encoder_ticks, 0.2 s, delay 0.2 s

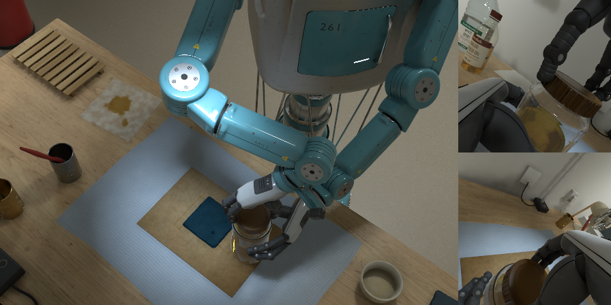R joints 80 32 -91 91 61 -115 154, 476 -253 180, 1 0 -100, -10 -100 0, 70, tips 12 4 124, 21 89 125, 4 89 125. L joints 43 -14 -75 37 23 11 93, 472 -251 99, -10 -96 -28, -99 10 1, 83, tips 14 1 124, 21 -97 125, 4 -97 126. Torso joints 372. Camera 957 -380 1182, -54 8 -84, 12 99 2
2954,2407,1016,3087,2744,734,3802,70,12,4,124,21,89,125,4,89,125,2540,1890,1197,2463,2314,2175,3111,83,14,1,124,21,-97,125,4,-97,126,372

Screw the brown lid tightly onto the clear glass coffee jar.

2956,2406,1018,3087,2745,731,3802,91,14,-8,124,22,102,125,4,103,125,2530,1902,1216,2489,2311,2162,3095,96,15,13,123,21,-105,124,4,-106,126,372
